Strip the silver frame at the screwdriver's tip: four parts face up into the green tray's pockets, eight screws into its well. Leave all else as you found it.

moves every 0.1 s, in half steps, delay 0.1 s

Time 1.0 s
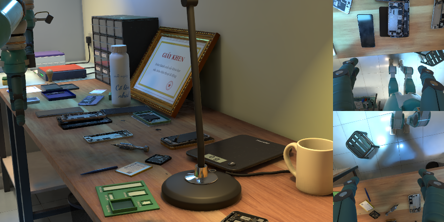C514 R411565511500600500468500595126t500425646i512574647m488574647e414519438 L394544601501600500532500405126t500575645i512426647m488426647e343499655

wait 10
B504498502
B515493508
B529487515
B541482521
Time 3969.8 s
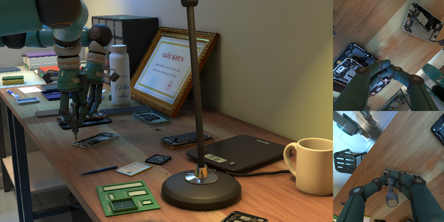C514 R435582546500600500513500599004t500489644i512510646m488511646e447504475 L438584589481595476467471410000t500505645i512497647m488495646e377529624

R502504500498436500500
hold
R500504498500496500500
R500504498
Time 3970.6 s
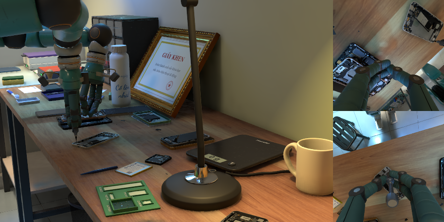C514 R435582546500600500474500597004t500489644i512510646m488511646e447504476 L438584589481595476467471410000t500505645i512497647m488495646e377529624

R502504498500438500500
R502504498500414500500e500500500
R502504500498398500500
R502504502498392500500
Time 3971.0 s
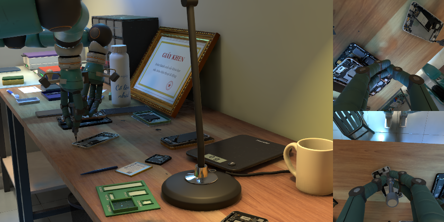C514 R435582546500600500439500579004t500489644i512510646m488511646e447504475 L438584589481595476467471410000t500505645i512497647m488495646e377529624

R502504500500390500500e500504500
R500504500500390500500
R500504502500390500500
R500504502498392500500e501506504
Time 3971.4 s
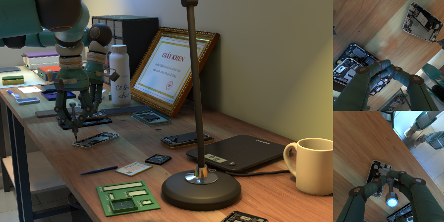C514 R435582547500600500400500501004t500489644i512510646m488511646e447506475 L438584589481595476467471410000t500505645i512497647m488495646e377529624

R498504502498392500500
R498504500500390500500
R498504500500390500500e500502500
R498504500498390500500
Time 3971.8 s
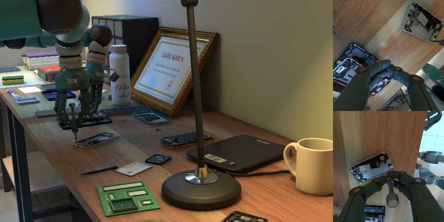C514 R435583547500600500430500429004t500489644i512510646m488511646e447506476 L438584589481595476467471410000t500505645i512497647m488495646e377529624

R498504500498398500500
R500504500500436500500
R500504498500476500500
hold
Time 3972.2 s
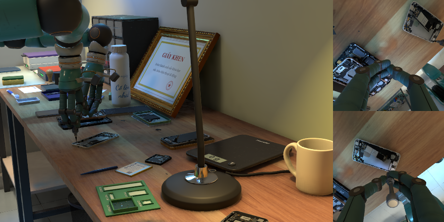C514 R435582548500600500481500402004t500489644i512510646m488511646e447507476 L438584589481595476467471410000t500505645i512497647m488495646e377529624

hold
R500504500
hold
hold
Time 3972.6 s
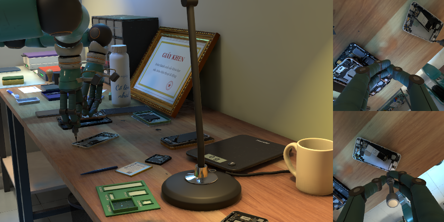C514 R435582548500600500481500402004t500489644i512510646m488511646e447507476 L438584589481595476467471410000t500505645i512497647m488495646e377529624

hold
hold
hold
hold
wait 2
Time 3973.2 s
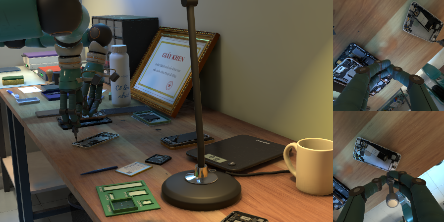C514 R435582548500600500481500402004t500489644i512510646m488511646e447507476 L438584589481595476467471410000t500505645i512497647m488495646e377529624

R500500498
R500496498
R500496500
R500496500
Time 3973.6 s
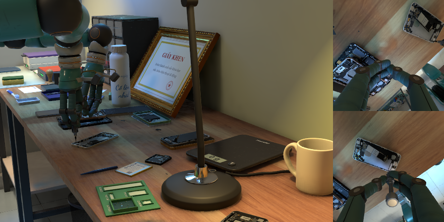C514 R435582547500600500481500402004t500489644i512510646m488511646e447507476 L438584589481595476467471410000t500505645i512497647m488495646e377529624

R500500500
R500502500
R500504500
R500504500
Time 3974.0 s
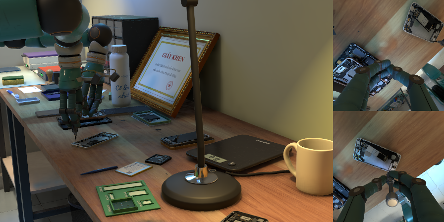C514 R435582547500600500481500402004t500489644i512510646m488511646e447507476 L438584589481595476467471410000t500505645i512497647m488495646e377529624

R500504500
R500504500
hold
R500504500
